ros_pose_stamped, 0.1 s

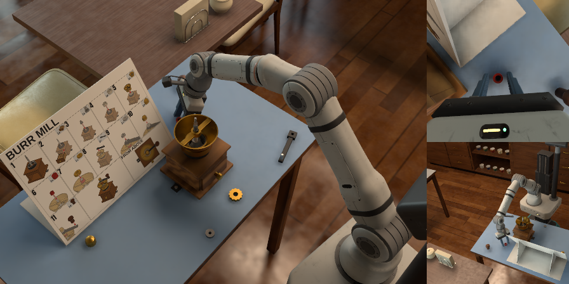R 710 115 16, 15 33 -93, 91 -42 0, 40. Camera -115 705 1245, 45 -40 -80, -65 -76 1
pose: {position: {x: 0.7097, y: 0.1150, z: 0.0161}, orientation: {x: -0.828, y: -0.530, z: -0.153, w: 0.099}}
gripper: {position: 0.0400}

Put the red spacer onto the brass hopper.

pose: {position: {x: 0.7099, y: 0.1150, z: 0.0158}, orientation: {x: -0.828, y: -0.530, z: -0.153, w: 0.099}}
gripper: {position: 0.0099}
